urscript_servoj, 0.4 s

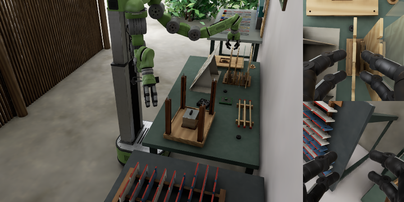R joints 62 -13 76 67 141 117 -39, 330 -665 352, 27 -51 -82, -39 72 -57, 46, tips 18 -31 147, 18 31 147, -18 31 147, -18 -31 147. L joints 10 47 12 57 100 144 -76, 647 388 294, -1 37 -93, 100 0 -2, 21, tips 18 18 147, 18 -18 147, -18 -18 146, -18 18 147. Torso joints 735. Base. Camera 726 -1720 1085, -30 79 -54, 94 33 -4
servoj([1.0839, -0.2318, 1.3271, 1.1702, 2.4614, 2.0345, -0.6833]) # right
rq_move(162) # right
set_thumb([0.018, -0.031, 0.147]) # right
set_index([0.018, 0.031, 0.147]) # right
set_middle([-0.018, 0.031, 0.147]) # right
set_ring([-0.018, -0.031, 0.147]) # right
servoj([0.1721, 0.8193, 0.2083, 0.9914, 1.7473, 2.5147, -1.3343]) # left
rq_move(214) # left
set_thumb([0.018, 0.018, 0.147]) # left
set_index([0.018, -0.018, 0.147]) # left
set_middle([-0.018, -0.018, 0.146]) # left
set_ring([-0.018, 0.018, 0.147]) # left
set_torso([0.735])
set_base([0.000, 0.000, 0.0000])

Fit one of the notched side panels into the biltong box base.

servoj([1.0837, -0.2314, 1.3273, 1.1711, 2.4611, 2.0342, -0.6830]) # right
servoj([0.1745, 0.8225, 0.1868, 0.9923, 1.7888, 2.4918, -1.3055]) # left
set_thumb([0.018, 0.019, 0.147]) # left
set_base([0.000, 0.000, -0.0002])
